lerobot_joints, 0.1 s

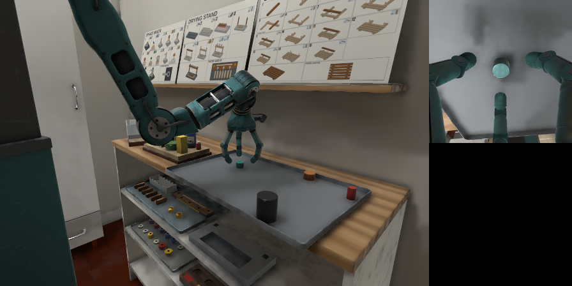R joints 33 16 102 37 -98 124, 453 -162 40, 0 1 -100, -82 -57 -1, 70, tips 0 -43 152, 38 22 152, -37 22 153. Torso joints 714. Camera -217 -525 287, 79 55 -25, 57 -82 -1
{"j1.pos": 32.9, "j2.pos": 15.8, "j3.pos": 102.0, "j4.pos": 37.2, "j5.pos": -98.0, "j6.pos": 124.5, "grip.pos": 47, "thumb_x.pos": 0.0, "thumb_y.pos": -43.2, "thumb_z.pos": 152.4, "index_x.pos": 37.8, "index_y.pos": 21.8, "index_z.pos": 152.1, "middle_x.pos": -37.3, "middle_y.pos": 21.5, "middle_z.pos": 152.5, "t1.pos": 714.2}

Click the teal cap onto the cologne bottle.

{"j1.pos": 32.9, "j2.pos": 15.4, "j3.pos": 101.7, "j4.pos": 37.1, "j5.pos": -97.4, "j6.pos": 124.1, "grip.pos": 45, "thumb_x.pos": 0.0, "thumb_y.pos": -40.2, "thumb_z.pos": 152.3, "index_x.pos": 35.8, "index_y.pos": 20.8, "index_z.pos": 152.1, "middle_x.pos": -34.3, "middle_y.pos": 20.5, "middle_z.pos": 152.5, "t1.pos": 714.2}
